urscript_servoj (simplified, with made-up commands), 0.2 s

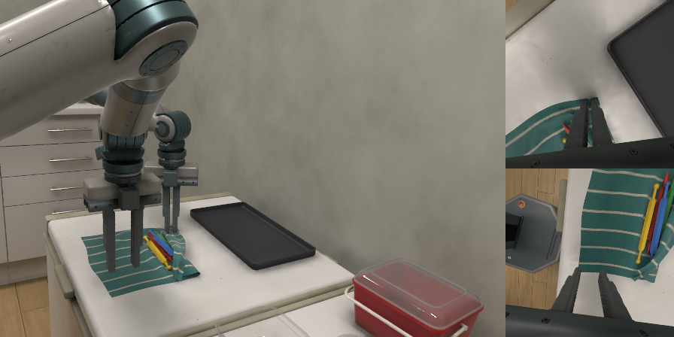R joints 122 -1 -118 108 -64 56 -8, 458 90 62, 0 0 -100, 98 19 0, 34. L joints 108 52 -118 104 97 -74 -57, 598 339 13, 2 0 -100, 97 -26 2, 7. Torso joints 568. Base. Camera 385 -694 483, 36 89 -28, 93 -36 8
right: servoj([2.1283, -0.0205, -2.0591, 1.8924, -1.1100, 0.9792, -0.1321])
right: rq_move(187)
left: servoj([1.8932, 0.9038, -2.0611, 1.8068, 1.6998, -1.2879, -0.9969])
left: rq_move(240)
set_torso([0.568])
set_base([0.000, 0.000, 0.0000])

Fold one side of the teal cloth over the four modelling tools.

right: servoj([2.1287, -0.0209, -2.0583, 1.8910, -1.1087, 0.9807, -0.1332])
left: servoj([1.8888, 0.9130, -2.0680, 1.8216, 1.6984, -1.2919, -0.9920])
left: rq_move(242)
set_base([0.000, 0.000, 0.0004])
